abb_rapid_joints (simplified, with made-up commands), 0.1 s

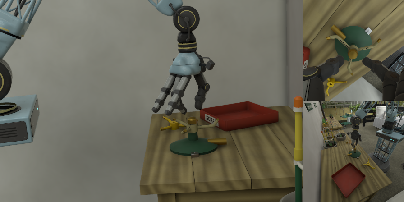R joints -5 27 -13 109 9 45 139, 675 -54 145, 0 1 -100, -89 -46 0, 43, tips 0 -34 176, 30 123 158, 0 32 178, -30 123 158. Torso joints 473. Camera 308 -1335 466, 18 96 -22, 98 -20 -8
MoveAbsJ [-5.5,27.2,-13.4,108.7,9.2,45.1,139.3], v10, fine, tool0;
g_MoveTo 42.8;
Set_thumb [0.0,-34.2,175.6];
Set_index [30.3,123.2,158.4];
Set_middle [0.0,31.9,178.0];
Set_ring [-30.3,123.2,158.4];
Set_torso [473.3];

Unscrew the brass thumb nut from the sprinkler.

MoveAbsJ [-9.6,29.2,-18.3,109.4,12.9,43.0,156.8], v200, fine, tool0;
g_MoveTo 43.7;
Set_thumb [0.0,-34.7,175.7];
Set_index [30.3,125.9,156.4];
Set_middle [0.0,32.1,177.8];
Set_ring [-30.3,125.9,156.5];
